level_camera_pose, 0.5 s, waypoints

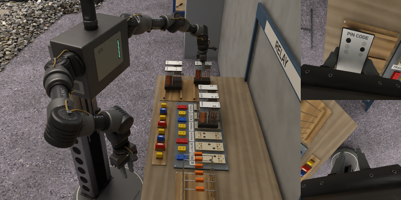R -121 989 829, 11 99 -10, -63 0 -78, 30. L 348 1108 1877, 10 100 -1, -9 0 -100, 56. Base. Camera 1255, -2 60 80, 100 3 0
R470747457511599490437500422030 L587777719510600499491500400056 B500500500

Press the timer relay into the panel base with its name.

L584765713510600499491500400045
